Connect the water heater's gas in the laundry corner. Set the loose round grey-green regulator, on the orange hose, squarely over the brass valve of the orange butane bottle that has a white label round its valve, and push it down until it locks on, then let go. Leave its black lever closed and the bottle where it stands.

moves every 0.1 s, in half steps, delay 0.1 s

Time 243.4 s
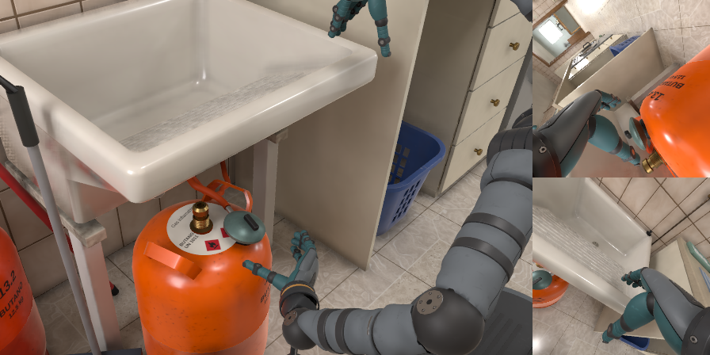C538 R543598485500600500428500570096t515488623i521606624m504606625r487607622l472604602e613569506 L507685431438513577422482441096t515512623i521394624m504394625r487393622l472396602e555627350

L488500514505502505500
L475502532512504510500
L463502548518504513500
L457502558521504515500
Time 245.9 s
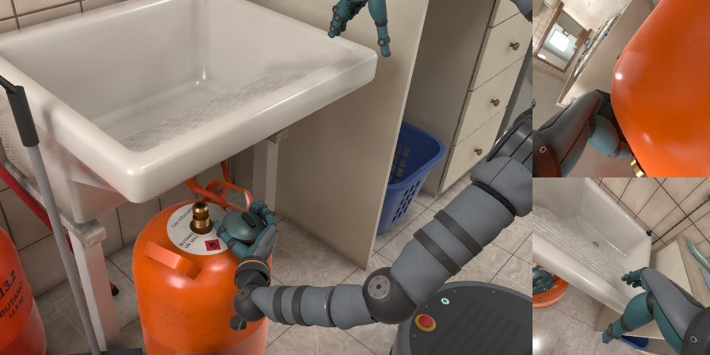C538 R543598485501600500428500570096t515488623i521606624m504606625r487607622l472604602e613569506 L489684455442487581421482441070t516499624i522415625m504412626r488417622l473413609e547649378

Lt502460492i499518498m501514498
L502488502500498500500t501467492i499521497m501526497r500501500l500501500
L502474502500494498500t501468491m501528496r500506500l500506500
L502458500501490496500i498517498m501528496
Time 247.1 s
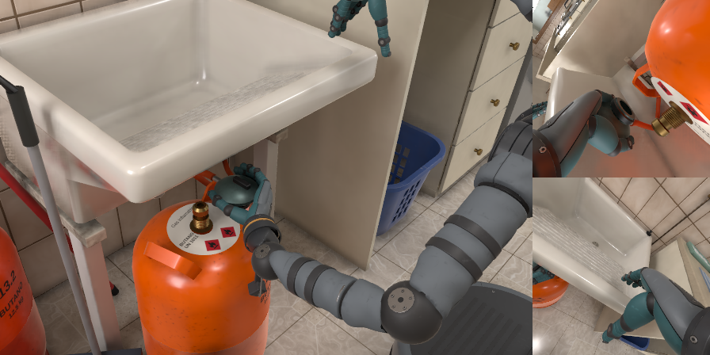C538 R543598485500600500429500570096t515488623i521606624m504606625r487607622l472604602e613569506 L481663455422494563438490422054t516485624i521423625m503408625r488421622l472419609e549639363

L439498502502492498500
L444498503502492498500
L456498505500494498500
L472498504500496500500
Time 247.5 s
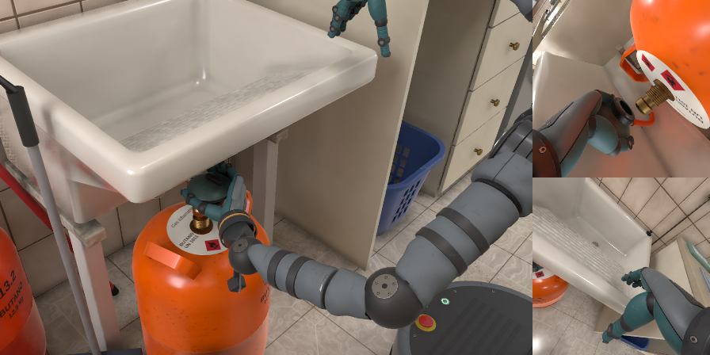C538 R543598485501600500428500570096t515488623i521606624m504606625r487607622l472604602e613569506 L468662454418496557443493418054t516485624i522423625m504408625r488421622l472419609e544639370

L488498504
hold
L501496504
hold
L501500504
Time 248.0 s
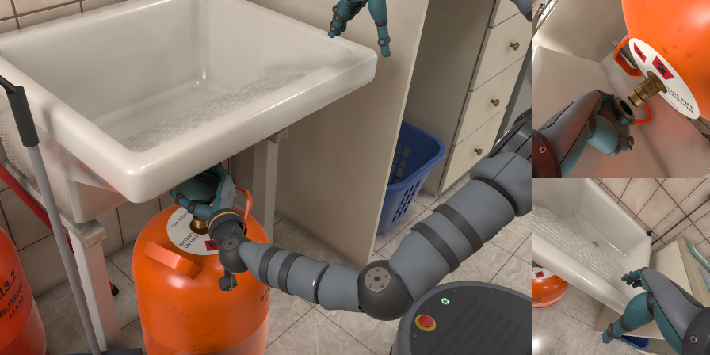C538 R543598485500600500429500570096t515488623i521606624m504606625r487607622l472604602e613569506 L464662454417497556445493417054t516485624i522423625m504408625r488421622l472419609e543639372

L501504506503500504500
L501508508
L502510510503500504500
L503510508503500504500
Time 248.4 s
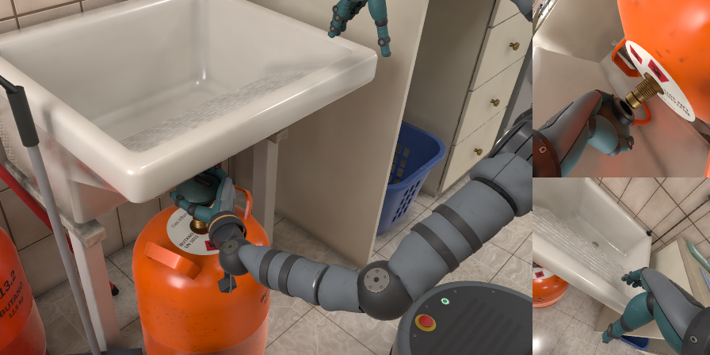C538 R543598485500600500429500570096t515488623i521606624m504606625r487607622l472604602e613569506 L464664454417496555445493417054t516485624i522423625m504408625r488421622l472419609e543640373

L503512506
L503514506
L503516508t500466492
L503516508
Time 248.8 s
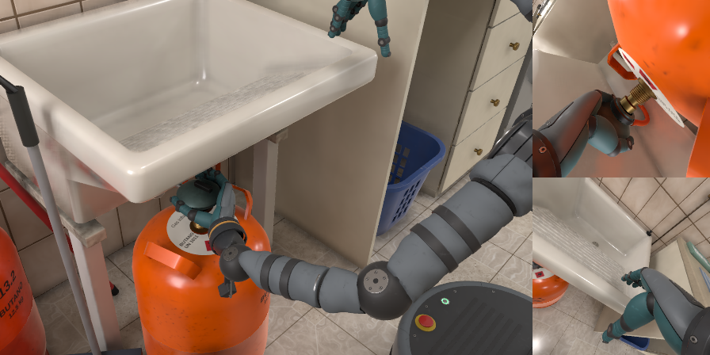C538 R543598485500600500428500570096t515488623i521606624m504606625r487607622l472604602e613569506 L464667454417495555445493417054t516485624i522423625m504409625r488421622l472419609e544643375

L503516506
L503518508
L503520508
L503516508
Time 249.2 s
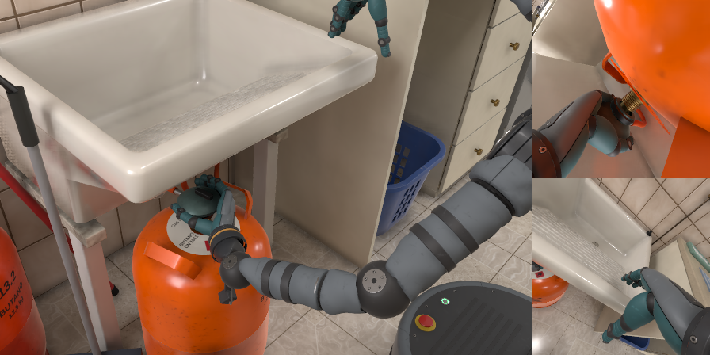C538 R543598485500600500428500570096t515488623i521606624m504606625r487607622l472604602e613569506 L464672454417495555446493416054t515485623i522423624m504408625r488421622l472419609e544645378

L503512508
L503514508500502502500
hold
L503506508
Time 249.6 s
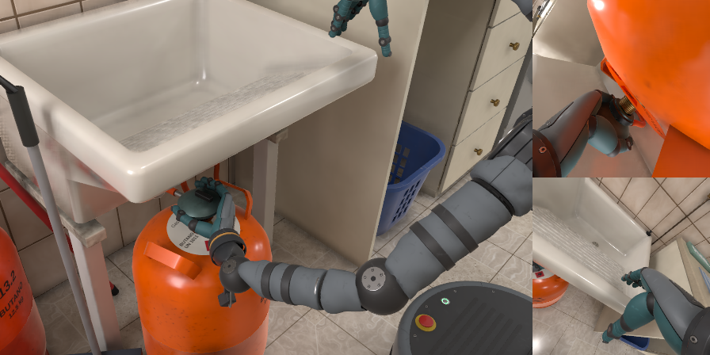C538 R543598485500600500428500570096t515488623i521606624m504606625r487607622l472604602e613569506 L464673454417494555445494417054t513485623i521424624m503409625r488421622l472419609e544646380

L503496506
L503488506
L503482506
L503480506
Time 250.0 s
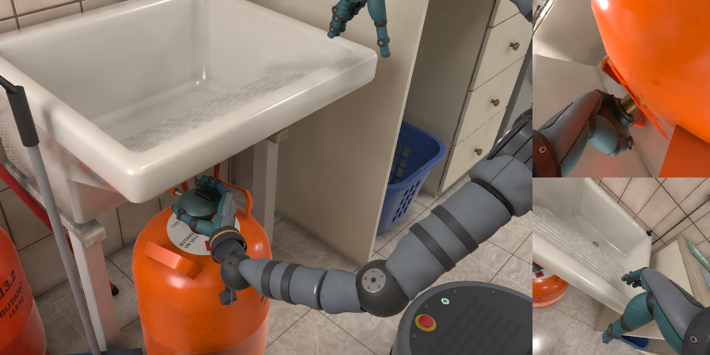C538 R543598485501600500429500570096t515488623i521606624m504606625r487607622l472604602e613569506 L464673455417495555445493416054t515485623i521424624m504409625r487421622l472419609e544645379

hold
hold
L501492504t499474495i498509499m501516498
L501496504t499491499i499503500m500506500
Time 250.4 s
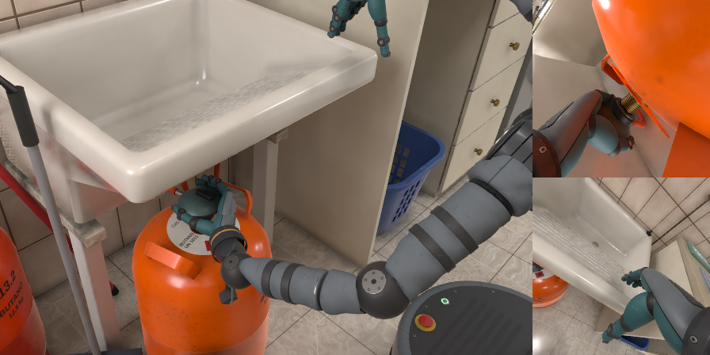C538 R543598485501600500429500570096t515488623i521606624m504606625r487607622l472604602e613569506 L464672455417495555446492416054t516485624i522424624m504409625r487421622l472419609e544645378

R504500501 L503498506t500501500i500499500m500500501r500499500
Lt500501500i500499500m500499500r500498500l500498500
L505498505t500501500i500498500m500499500r500497500l500497500
Lt500501500i500497500m500498500r500497500l500496500
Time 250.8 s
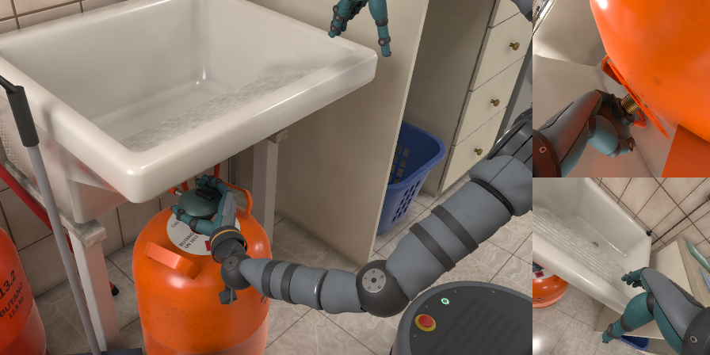C538 R543598485500600500428500570096t515488623i521606624m504606625r487607622l472604602e613569506 L464672455417494555445493416058t516488623i523423624m504406626r487419622l472418609e544646379

R502500500 L507498503t500506501i500491501m500495500r500493500l500493500
L509498503t499514501i499481501m500488500r500487500l500491498
L511500504t499521500i498474500m500488500r500483500l500489496
L510500500t499518498i497475496m500493499r500483500l500488495
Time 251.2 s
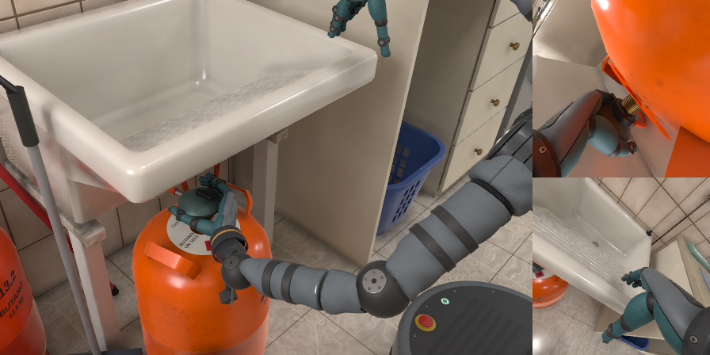C538 R543598485501600500428500570096t515488623i521606624m504606625r487607622l472604602e613569506 L465672455417494555445493417080t516498625i523409626m504398626r487409622l472409608e544646378

L510502496i498486496r500490500l500489495
L509500494i500498499r500493500
L513500494t500501500i501500500l500497498
L517500493i501500500
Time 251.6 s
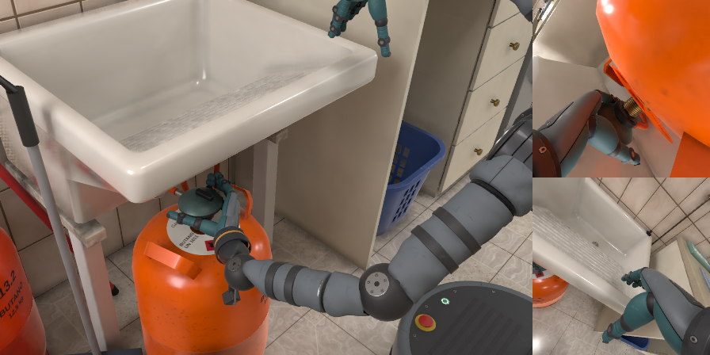C538 R543598485501600500429500570096t515488623i521606624m504606625r487607622l472604602e613569506 L466672455417494556445493417096t515512623i520394624m504394625r487395622l472397603e545646377

L522500488
L528500483t500499500
L537500476
L548502470
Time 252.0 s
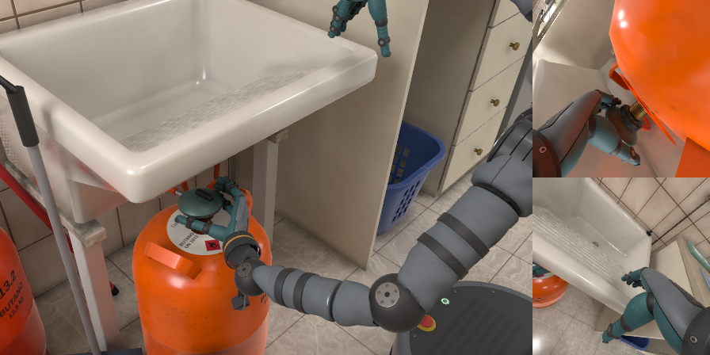C538 R543598485501600500428500570096t515488623i521606624m504606625r487607622l472604602e613569506 L471673452417494555445493417096t515513623i521397625m504394625r487393622l473399604e548646372

L561500462
L572496454
L579496449e550478435
L579496447e555476441
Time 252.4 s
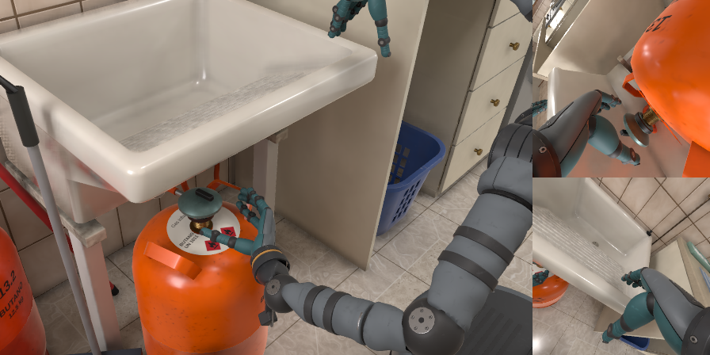C538 R543598485501600500428500570096t515488623i521606624m504606625r487607622l472604602e613569506 L483673444417494556445493417096t515512623i521397625m504394625r487393622l473399604e557644360

L570496454
L555498465
L531500481
L511498494
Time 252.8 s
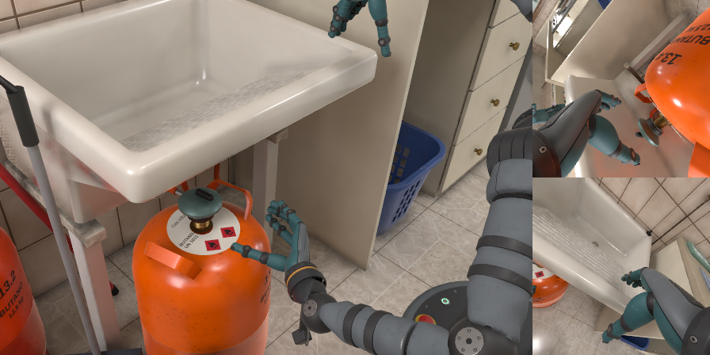C538 R543598485501600500428500570096t515488623i521606624m504606625r487607622l472604602e613569506 L498672434417494556445493417096t515512623i521397625m504394625r487393622l473399604e569640350

hold
hold
hold
hold
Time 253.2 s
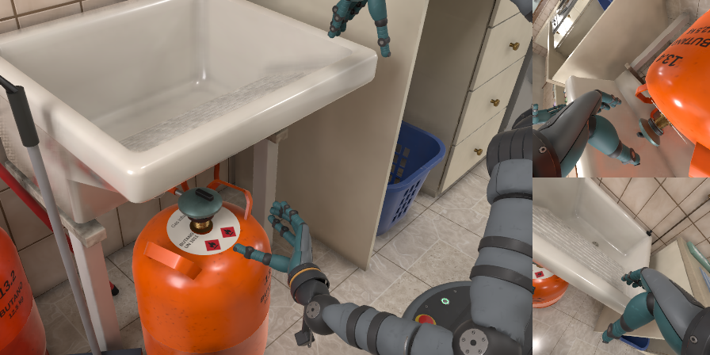C538 R543598485501600500429500570096t515488623i521606624m504606625r487607622l472604602e613569506 L499672433417494556445493417096t515512623i521397625m504394625r487393622l473398604e570639349

hold
hold
hold
hold
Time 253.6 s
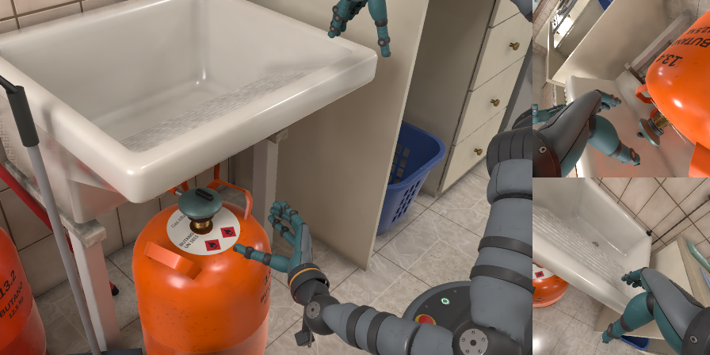C538 R543598485501600500428500570096t515488623i521606624m504606625r487607622l472604602e613569506 L499672433417494556445493417096t515512623i521396625m504394625r487393622l472398604e570639349

hold
hold
hold
hold
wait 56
done
